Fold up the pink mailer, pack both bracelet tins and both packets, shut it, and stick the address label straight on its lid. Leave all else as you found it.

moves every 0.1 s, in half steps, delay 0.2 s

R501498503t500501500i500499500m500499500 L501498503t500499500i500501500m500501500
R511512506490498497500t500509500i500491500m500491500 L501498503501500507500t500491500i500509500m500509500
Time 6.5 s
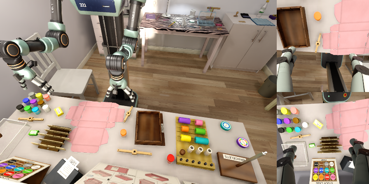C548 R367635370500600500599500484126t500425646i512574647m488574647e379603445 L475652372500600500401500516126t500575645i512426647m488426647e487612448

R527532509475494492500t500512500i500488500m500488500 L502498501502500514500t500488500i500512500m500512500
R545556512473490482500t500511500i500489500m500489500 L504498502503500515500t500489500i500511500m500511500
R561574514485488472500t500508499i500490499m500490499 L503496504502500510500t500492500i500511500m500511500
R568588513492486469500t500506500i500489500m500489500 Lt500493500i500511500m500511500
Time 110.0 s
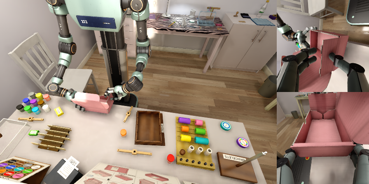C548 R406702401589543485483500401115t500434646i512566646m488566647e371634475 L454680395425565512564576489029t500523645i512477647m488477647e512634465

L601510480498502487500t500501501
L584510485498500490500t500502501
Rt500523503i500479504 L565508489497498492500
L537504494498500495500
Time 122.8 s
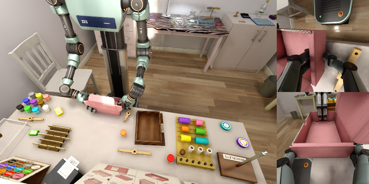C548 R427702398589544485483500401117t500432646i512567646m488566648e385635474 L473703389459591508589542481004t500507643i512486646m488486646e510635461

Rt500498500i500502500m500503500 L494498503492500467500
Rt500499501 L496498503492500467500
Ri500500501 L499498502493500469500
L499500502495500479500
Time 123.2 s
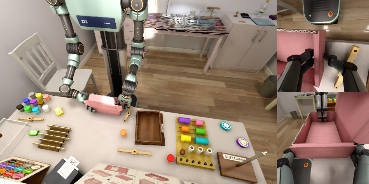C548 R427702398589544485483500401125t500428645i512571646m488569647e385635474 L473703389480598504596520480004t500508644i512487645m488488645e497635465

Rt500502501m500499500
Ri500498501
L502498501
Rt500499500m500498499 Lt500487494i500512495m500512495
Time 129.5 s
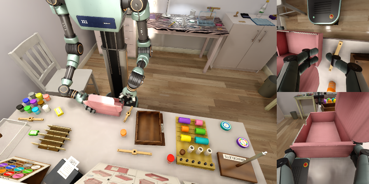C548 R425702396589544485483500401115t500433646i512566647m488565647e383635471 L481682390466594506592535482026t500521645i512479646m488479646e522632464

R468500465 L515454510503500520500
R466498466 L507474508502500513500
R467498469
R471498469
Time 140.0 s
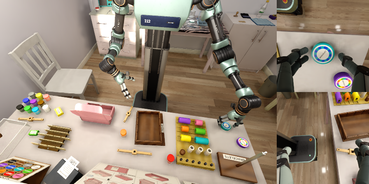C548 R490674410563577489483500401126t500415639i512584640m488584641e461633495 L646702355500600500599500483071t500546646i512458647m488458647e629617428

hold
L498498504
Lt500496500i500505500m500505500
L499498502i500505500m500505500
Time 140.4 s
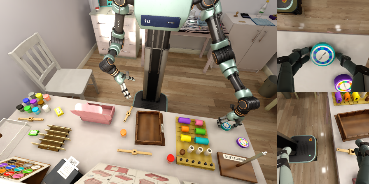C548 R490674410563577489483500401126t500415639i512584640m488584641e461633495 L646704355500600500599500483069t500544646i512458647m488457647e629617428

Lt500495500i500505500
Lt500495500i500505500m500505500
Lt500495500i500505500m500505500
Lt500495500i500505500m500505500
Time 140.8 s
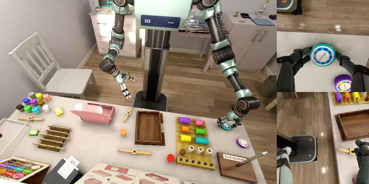C548 R490674410563577489483500401126t500415639i512584640m488584641e461633495 L646704355500600500599500483060t500539646i512462647m488462647e629617428

Lt500500499i500500499m500505500
Lt500495499i500504499m500503499
Lt500489498i500507499m500507499
Lt500484497i500510499m500509498
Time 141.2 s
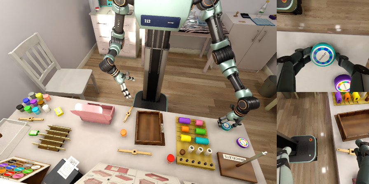C548 R490674410563577489483500401126t500415639i512584640m488584641e461633495 L646704355500600500599500483056t500538646i512464647m488465647e629617428

Li500510499m500510498
Li500511498m500511498
Li500512498
hold
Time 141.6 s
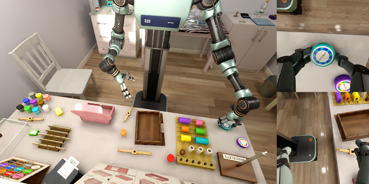C548 R490674410563577489483500401126t500415639i512584640m488584641e461633495 L646704355500600500599500483053t500536645i512465646m488465647e629617428

L499494502
L499480502
L499466502
L500456504
L501452503
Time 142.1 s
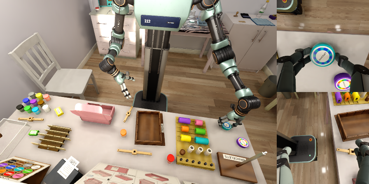C548 R490674410563577489483500401126t500415639i512584640m488584641e461633495 L646701355500600500599500483053t500536645i512465646m488466647e630617429

L499456502
L499462502
L499478502
hold
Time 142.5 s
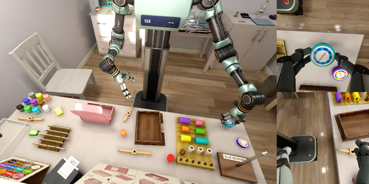C548 R490674410563577489483500401126t500415639i512584640m488584641e461633495 L646692355500600500599500483053t500536645i512465646m488466647e634616432

hold
hold
L478480504
L452462509
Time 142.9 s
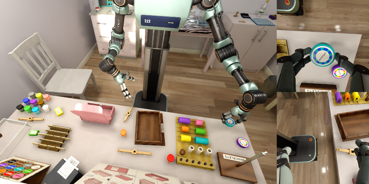C548 R490674410563577489483500401126t500415639i512584640m488584641e461633495 L646691355500600500599500483053t500536645i512465646m488466647e635616432

L423454514
L399458517
L383472520
L376488521
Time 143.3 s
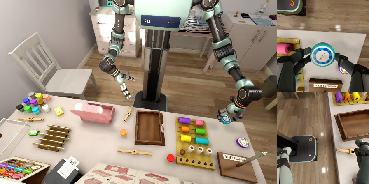C548 R490674410563577489483500401126t500415639i512584640m488584641e461633495 L632684357500600499599500483053t500536645i512465646m488466647e632620437

L374494522500498500500
L372494521
L376490521
L377486519502500501500
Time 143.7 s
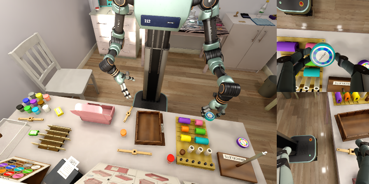C548 R490674410563577489483500401126t500415639i512584640m488584641e461633495 L606682361500600499599500484053t500536645i512465646m488466647e616628440

L384484519
L392484516
L417486516
L443488511
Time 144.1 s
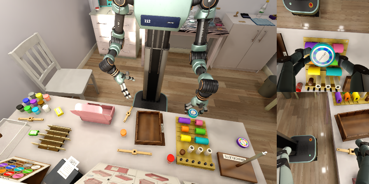C548 R490674410563577489483500401126t500415639i512584640m488584641e461633495 L581679365500600500599500484053t500536645i512465646m488466647e594632443

L472494506
hold
hold
hold
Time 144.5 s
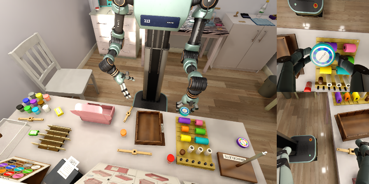C548 R489674410563577489483500401126t500415639i512584640m488584641e461633495 L573678366500600500599500484053t500536645i512465646m488466647e586632443

L501498503
hold
B500497497
B501489487
B502477472
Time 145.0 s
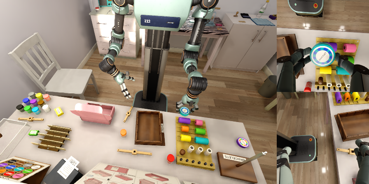C548 R489674410563577489483500401126t500415639i512584640m488584641e461633495 L573678366500600500599500484053t500536645i512465646m488466647e586632443

B502465457
B502454444
B502445434
B502440428
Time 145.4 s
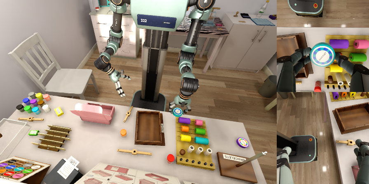C548 R473674415562577484474500403126t500415639i512584640m488584641e449633506 L553678364499600500597501475053t500536645i512465646m488466647e568632440

B502438425
B501437423
B501441427
B501447433
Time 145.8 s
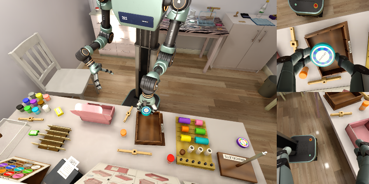C548 R433674435557577471454500411126t500415639i512584640m488584641e429633529 L500678369500600500590500455053t500536645i512465646m488466647e531632439

B502454442
B502463454
B502474468
B501487483
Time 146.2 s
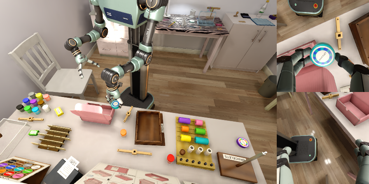C548 R403674460551576461439500421126t500415639i512584640m488584641e418633550 L457678382500600500580500440053t500536645i512465646m488466647e503632444

hold
hold
hold
hold
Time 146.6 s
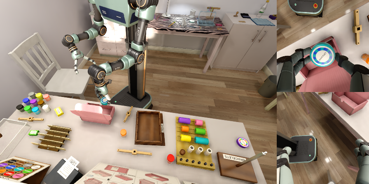C548 R397674466549576458435500424126t500415639i512584640m488584641e416633553 L447678386500600500577500436053t500536645i512465646m488466647e498632445

hold
hold
hold
hold
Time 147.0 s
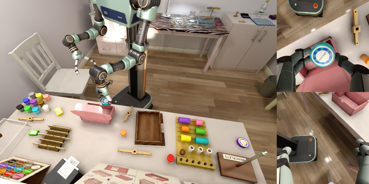C548 R397674465549577459435500424126t500415639i512584640m488584641e416633553 L448678385500600500577500436053t500536645i512465646m488466647e498632445

L501500498
L493508487
L483518476
L476526463
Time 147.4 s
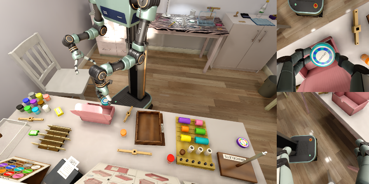C548 R397674465549577459435500424126t500415639i512584640m488584641e416633553 L447678385500600500577500436053t500536645i512465646m488466647e497632444

L476530460
L479524467499498502500
L483516476
L492506489
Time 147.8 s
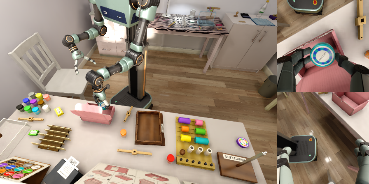C548 R397674465549577459435500424126t500415639i512584640m488584641e416633553 L443684377500600500577500436053t500536645i512465646m488466647e493629437

hold
hold
hold
hold
